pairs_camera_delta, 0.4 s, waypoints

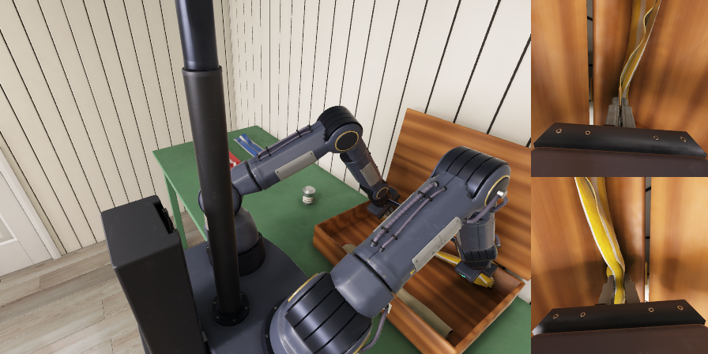R 632 278 861, 53 48 70, 67 -75 1, 15. L 466 135 1082, 53 48 70, -66 75 -1, 3. Base. Camera 794, -1 -84 -55

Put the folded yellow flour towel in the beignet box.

R: position x=-21 y=+25 z=+0 rotation rx=-0.4 ry=-0.2 rz=+0.3 grip=-6 | L: position x=-21 y=+25 z=+0 rotation rx=-0.4 ry=-0.2 rz=+0.3 grip=-3
